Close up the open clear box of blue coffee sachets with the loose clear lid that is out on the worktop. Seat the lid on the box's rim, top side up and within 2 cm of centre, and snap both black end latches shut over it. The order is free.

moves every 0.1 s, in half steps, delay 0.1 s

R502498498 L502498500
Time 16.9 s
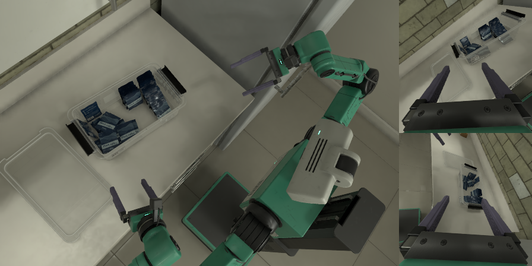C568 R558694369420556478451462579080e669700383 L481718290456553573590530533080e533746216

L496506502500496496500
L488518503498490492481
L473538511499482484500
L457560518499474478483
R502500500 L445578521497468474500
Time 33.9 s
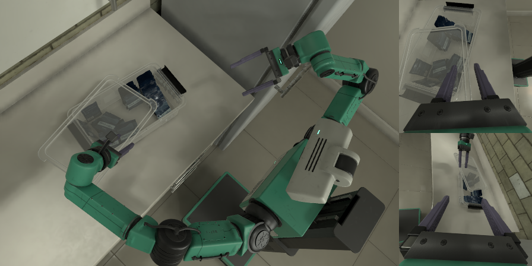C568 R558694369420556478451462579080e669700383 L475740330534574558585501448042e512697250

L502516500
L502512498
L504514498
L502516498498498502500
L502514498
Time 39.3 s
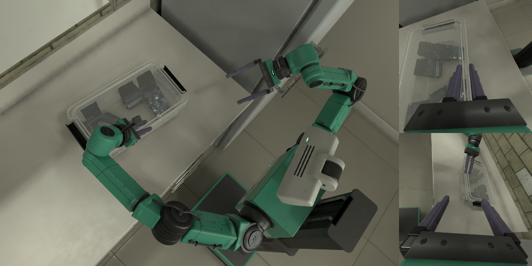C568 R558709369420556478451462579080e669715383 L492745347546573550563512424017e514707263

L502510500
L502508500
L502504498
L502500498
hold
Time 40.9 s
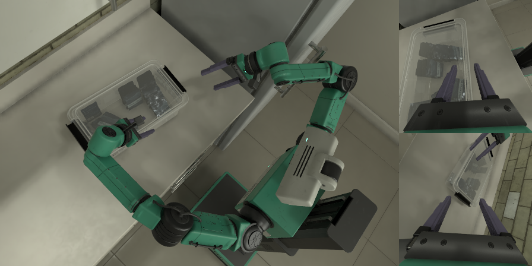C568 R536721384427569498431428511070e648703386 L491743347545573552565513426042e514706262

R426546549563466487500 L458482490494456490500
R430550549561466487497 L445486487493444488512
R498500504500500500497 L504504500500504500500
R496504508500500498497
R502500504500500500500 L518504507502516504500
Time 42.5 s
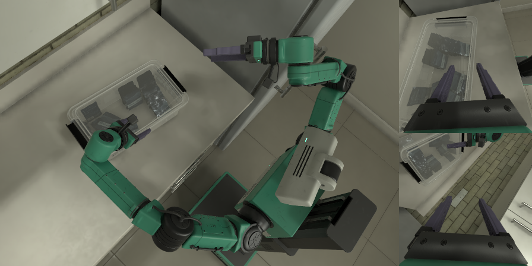C568 R537656364405530510468415458067e645688376 L487741346539573557577509437054e514705260

R605352385516486539500
R565418431509490524500
R525468473
hold
hold
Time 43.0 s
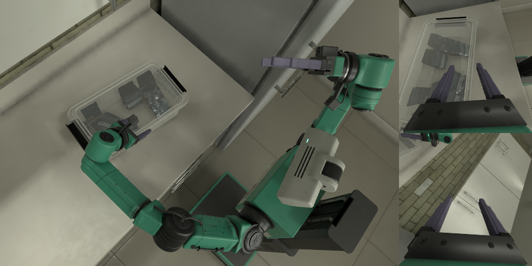C568 R555629343400506503493416447067e648685371 L487741346539573557577508437054e514706260

hold
hold
hold
R506498498
R506498498
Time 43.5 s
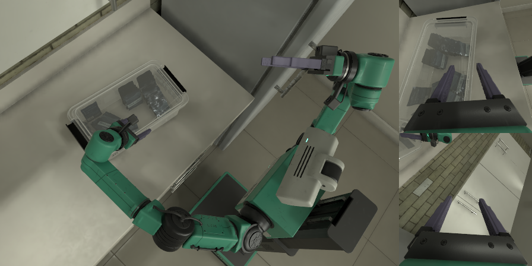C568 R555629343400506503493415447067e648685371 L487741346539573557577509437054e514705260

hold
hold
L502494492498494498514
L501488484498484496500
L497478470496470494500
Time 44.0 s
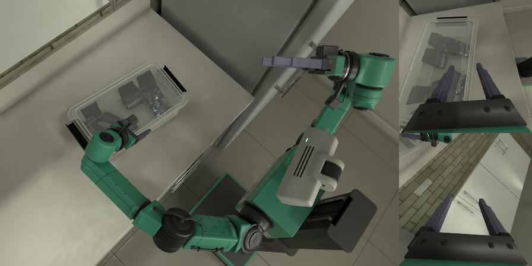C568 R555629343400506503493415447067e648685371 L486740345537573558580507441068e515704257

L494470458494458490500
L493464442495446486500
L491462430497438482500
L490460421499436480500
L490462415501438478500
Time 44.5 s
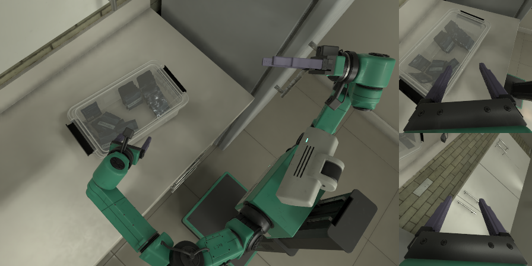C568 R556629343400506503493415447067e648685371 L483730327512571570599491493068e522702234

L488466413505438476500
L488470415507440476500
L491476428507450478500
L495482440507460482500e512556461
L494486448507464484500e511550468
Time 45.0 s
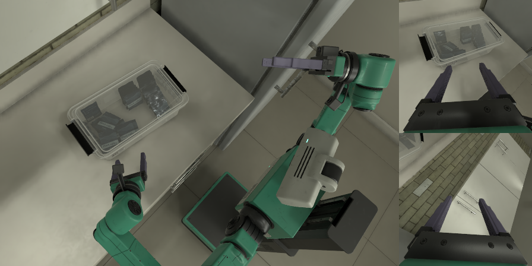C568 R556629343400506503493416447067e648685371 L481724309492565576590473533068e530715215

L494486450507464484500e523528469
L495486446509464484500e544500466
L497486444509466486500e554486466
L498490454507474488500
L499494470504484492500
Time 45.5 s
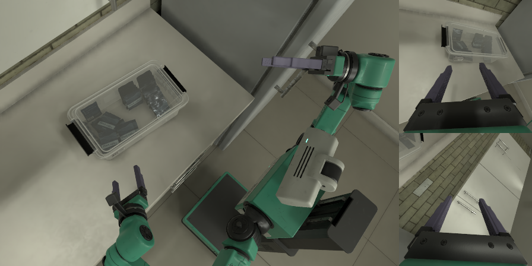C568 R556628343400506503493416447067e648685371 L479721296477560576572458555068e540717206

L499498486502492496500
hold
hold
hold
L502498500
L494498500502500502500
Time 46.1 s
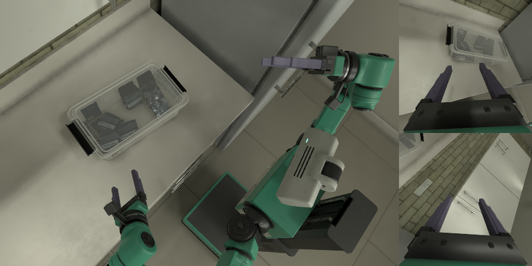C568 R555629343400506503493415447067e648685371 L478721294475560576569456557068e542717206

L478496497506498500500e486516503
L460496494510496500500e472528509
L442500495514496499500e461538514
L426506501516496499500e453540524
L415516510516494499500e442544535
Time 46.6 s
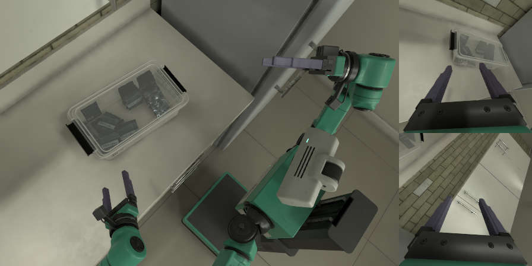C568 R556629343400506503493415447067e648685371 L468721293474554580568451555068e533724209

L411526524512494497500
L412534540510496496500
Re502500500 L417544558506498496500e436532575
L426544575500500498500e440520583
L440538585494502500500e448506592
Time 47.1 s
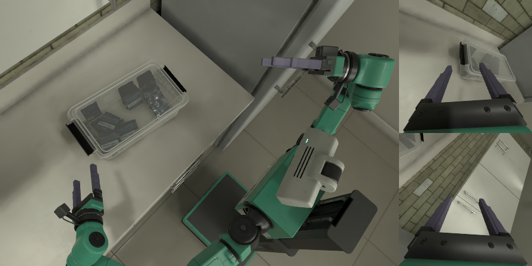C568 R555629343400506503493415447067e649685371 L442732306475547584564443551068e516734227

L456536590490502502500e458498592
L470528591486502503500e468490591
L480520583484502505500e478482587
L489510570486502507500e487476571
L493504554488502507500
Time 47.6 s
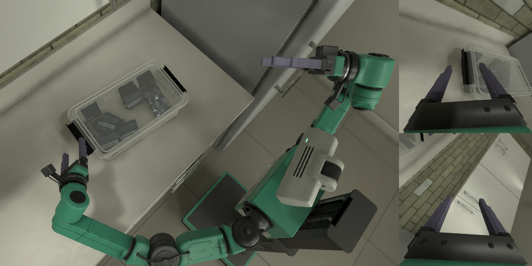C568 R555629343400506503493415447067e649685370 L434739327477556580567450555068e508731250

L496498538490500506500
L501498524492500504500
hold
L502498502500500502500
hold
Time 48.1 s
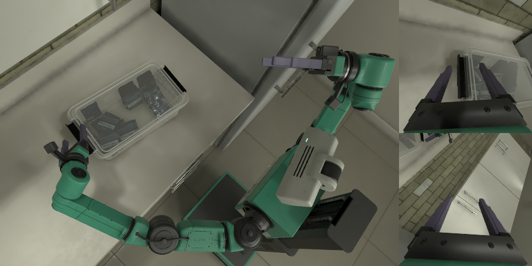C568 R556629343400506503493415447067e649685370 L433739334476561576569456557068e508728257

hold
L508514502
L514530505500498500500
L518540509
L520542511
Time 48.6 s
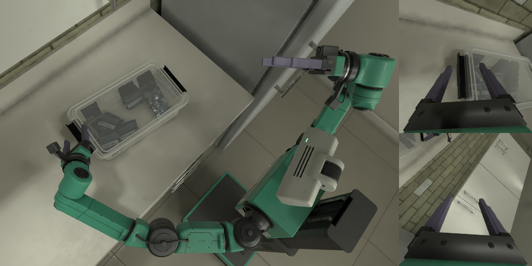C568 R555629343400506503493415447067e649685370 L435744335475560576569456558068e508732253

L519534513
L517522513
L514508509
L510498504498500502500
L508488504492500510500
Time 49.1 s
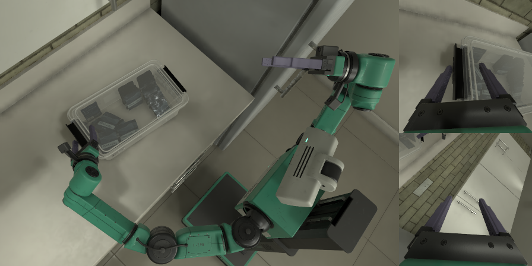C568 R555629343400506503493415447067e649685370 L438751338475560576569456558068e508734250

L508482504487500517500
L510480506485500519500
L510482504485502517500
L508488504487502515500
L504492500489500512482
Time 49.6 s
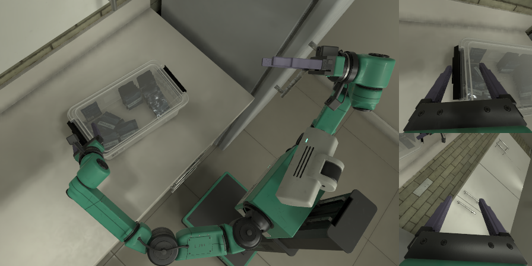C568 R556629343400506503493415447067e649685370 L440747339465565568575475562068e509731249

L494502494494500506500
L488508489498500502500
L492508492
hold
hold
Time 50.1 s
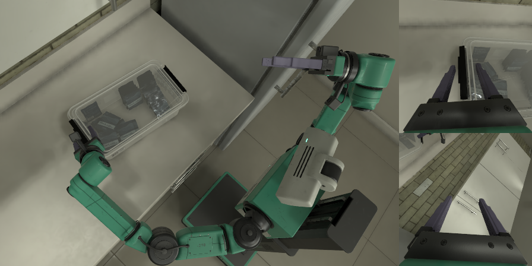C568 R555629343400506503493415447067e649685370 L438748338463566566575479563050e509731249

hold
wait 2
L502498502500500500460
L500496504500500500460
L502496502500500502460
L502498500500500502460
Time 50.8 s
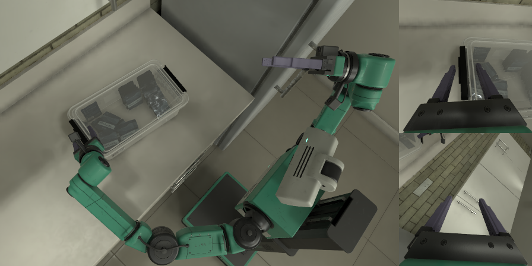C568 R555629343400506503493415447067e649685370 L437748338463566566575479563029e508730250

L500500498500500500475
L500500498
hold
hold
hold
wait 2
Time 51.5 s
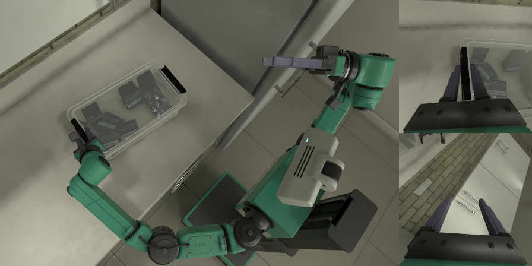C568 R556629343400506503493415447067e649685370 L438748338463565566575479562024e508731250

L500500498500500500526
hold
hold
hold
hold
hold
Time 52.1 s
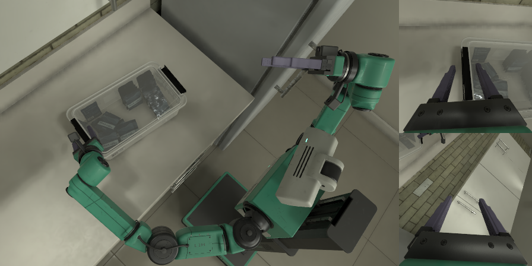C568 R555629343400506503493415447067e648685370 L437748338463565566575479562050e508731250

hold
L504490500
L504482500
L510472506498500504500
L521468515496500506500
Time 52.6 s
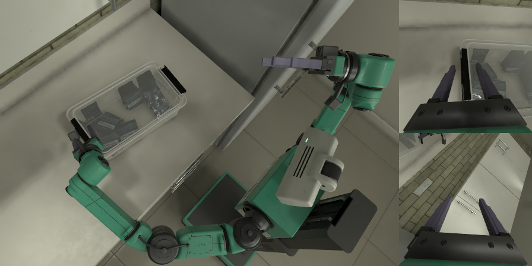C568 R555629343400506503493415447067e649685370 L438745338463565566576480563050e508729251

L541468530494500510500
L556472545491500516503
L571480557487500517500
L585486568485500519511
L591488572487500519500
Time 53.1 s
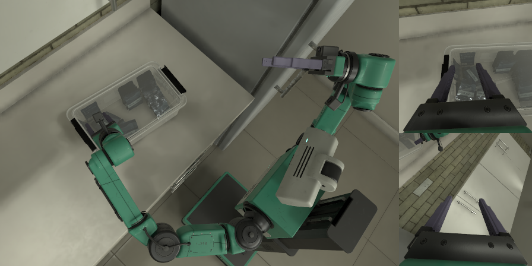C568 R555629343400506503493415447067e649685370 L453739351453565560577497564061e509724254

L591490572487500517506
L591490572487500517500
L591490572487500515500
L591492572485500515500
L591494570485500515500e528462585
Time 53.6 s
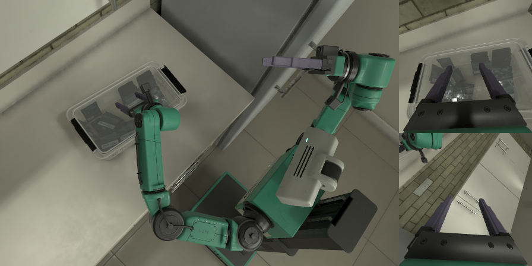C568 R556629343400506503493415447067e648685370 L477737371443564551576517563067e511717270

L589494570485500515500
L589496570485500515500
L591502570485500515500
L589504570487500515500
L581506564487500513500
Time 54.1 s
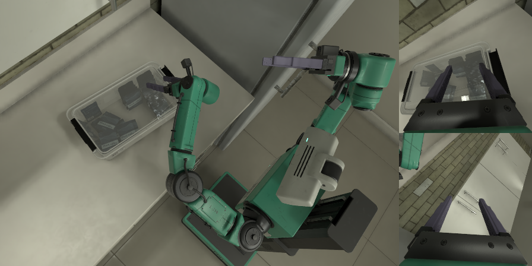C568 R556629343400506503493415447067e649685370 L503737392433561542571538559067e525710295

L570508553489500512500
L550508536494500508500
L531506521496500504500
L516504509
hold
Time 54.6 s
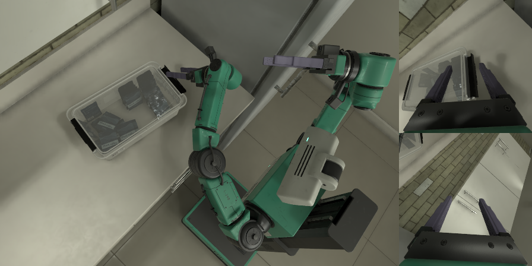C568 R556629344400506503493415447067e649685370 L513739400430560538569544558067e538710307

hold
hold
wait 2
L498498496
L498498494
hold
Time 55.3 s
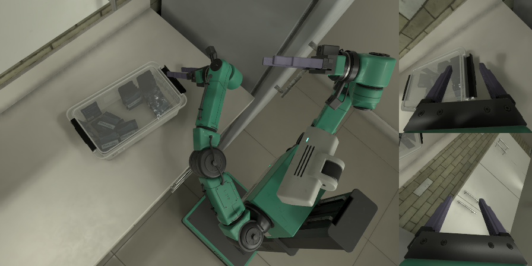C568 R556629344400506503493415447067e649685371 L513739400430560538569544557067e537710307

hold
hold
L492514494
L486530489
L483540485
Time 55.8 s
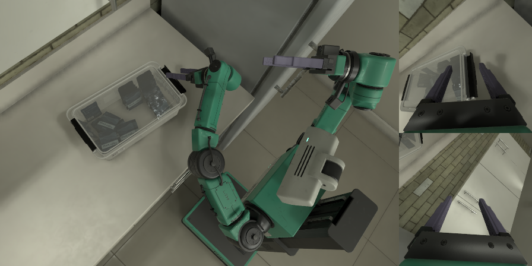C568 R556629343400506503493415447067e649685371 L511743399430560538569544557067e535711306

L483542483
L485536483
L487522485
L491508488
L492498492502500498500
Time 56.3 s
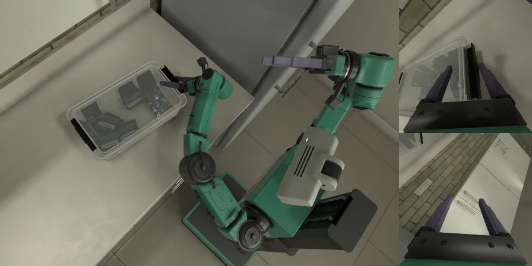C568 R556629343400506503493415447067e649685371 L507751396430560538569544558067e530714303

L494488494508500492500
L492484492513500485500
L492482492515500481500
L494484492515500481500
L496488494515500485500
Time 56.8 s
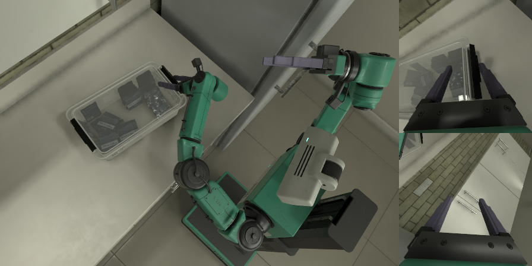C568 R556629343400506503493415447067e649685371 L506747394438564545574528561067e525714297

L500494496511500488483
L508500504
L514508509502500498500
L512508507
hold
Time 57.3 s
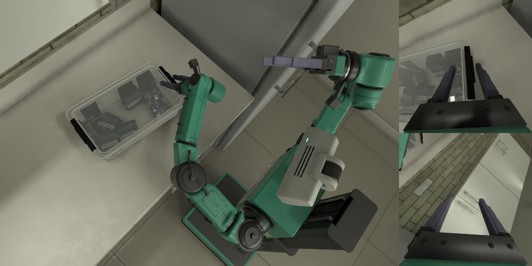C568 R556629344400506503493415447067e649685371 L507748396442565549575521562050e524715297

hold
hold
hold
hold
L500496500500500500460
L498496502500500500460
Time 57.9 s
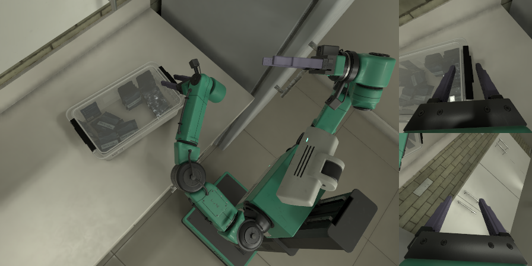C568 R556629343400506503493415447067e649685371 L507748396442565548575521562050e524715297

L498498502500500500460
L500498498500500500464
hold
hold
hold
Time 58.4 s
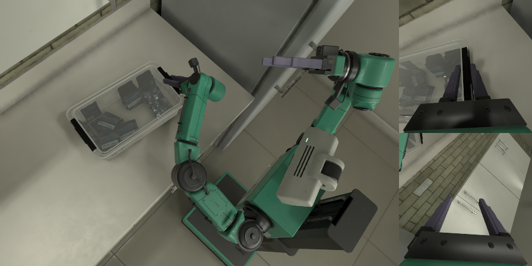C568 R556629343400506503493415447067e649685371 L507748396442565548575521563024e525715297

hold
hold
hold
hold
L502500500500500500526
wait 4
L502498496
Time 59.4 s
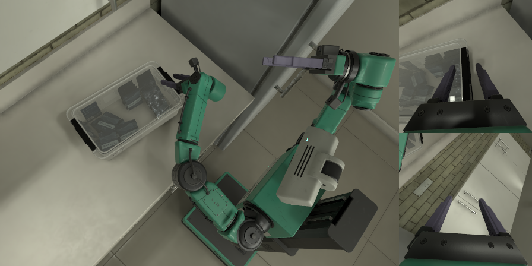C568 R556629344400506503493415447067e649685371 L507748397442565548575521563050e525715298

L502496496
L500490496
L500480496
L502466492
L503452484
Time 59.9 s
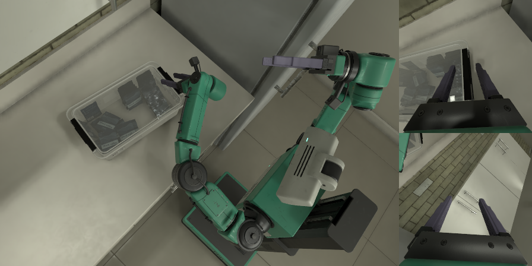C568 R556629343400506503493415447067e649685371 L507744396442565548575521563050e525713297

L505440468
L508434452
L511430440
L511430434
L511434436
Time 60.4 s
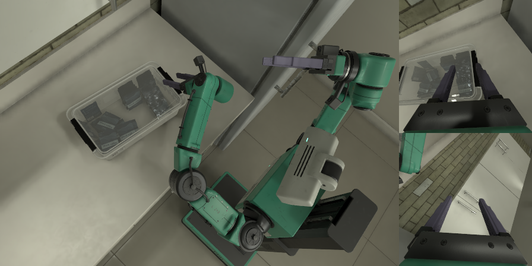C568 R556629343400506503493415447067e649685371 L509727384442565549575521562050e522706288

L511442444498500500500
L508458458
L505472472
L503484486
hold
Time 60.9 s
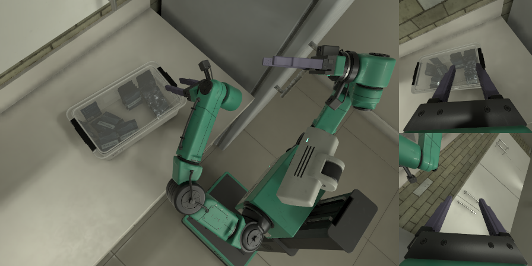C568 R556629343400506503493415447067e649685371 L511717374442565548575521562050e521702282

hold
hold
hold
hold
hold
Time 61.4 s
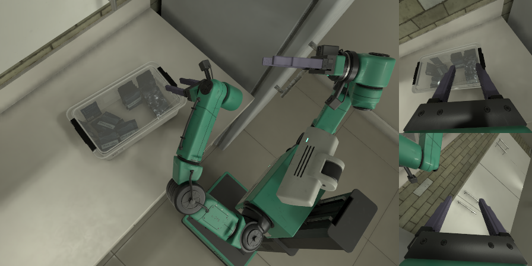C568 R556629343400506503493415447067e649685371 L511717374442566548575521562050e521702282

hold
hold
hold
hold
hold
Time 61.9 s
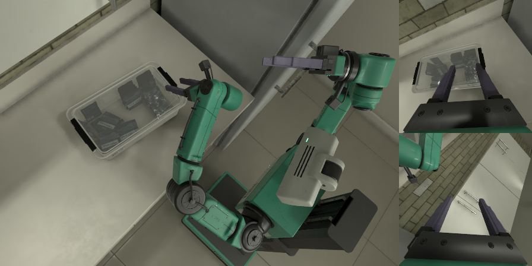C568 R556629343400506503493415447067e649685371 L511717374442566548575521562050e521702282

done
